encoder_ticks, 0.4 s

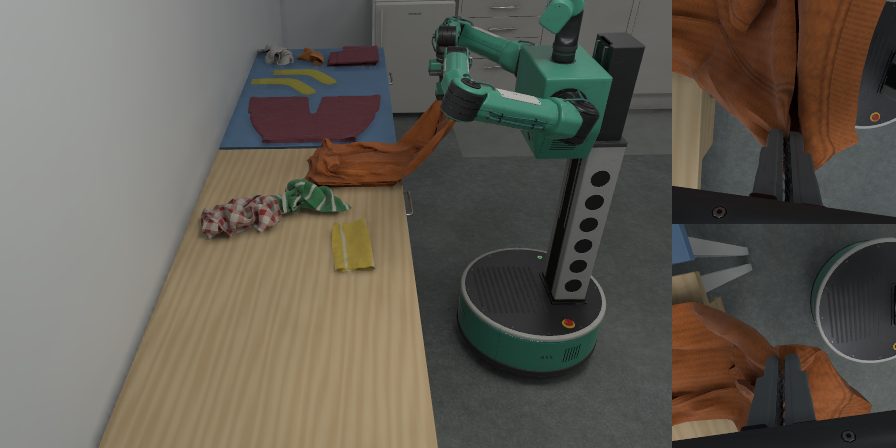R joints 96 56 -74 133 107 -102 -10, 397 -218 1044, 0 1 -100, -100 0 0, 3. L joints 110 21 -90 120 -71 87 9, 397 3 1043, 0 -1 -100, -100 0 0, 3. Torso joints 575. Base. Camera 728 1881 1896, 3 -82 -57, -100 -2 -3
3144,2682,1203,3563,3265,886,1934,3,3295,2285,1028,3411,1243,3037,2148,3,575,0,0,2048

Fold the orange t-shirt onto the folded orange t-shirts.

3175,2679,1228,3559,3314,862,1947,0,3318,2284,1056,3407,1280,3057,2154,0,575,0,0,2048
